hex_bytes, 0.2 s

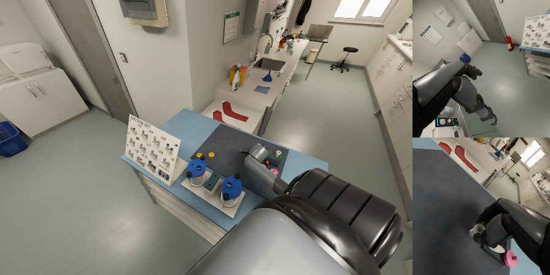R 288 748 553, 0 100 0, 45 0 89, 21, tips 17 27 124, 25 65 125, 6 65 125, -13 41 60. L -577 224 -126, 0 100 0, 62 0 -79, 96, tips 17 13 122, 29 -106 123, 6 -107 125, -18 -107 121. Base. Head -38 45. Camera 825, 0 71 71, 100 0 0

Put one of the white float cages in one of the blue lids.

9376D36A97FD8037C9EEF80A80F8038007F37F68007F17F97FF80D7F6800800800800800800000800800800800800800800800800800800800800800800800800
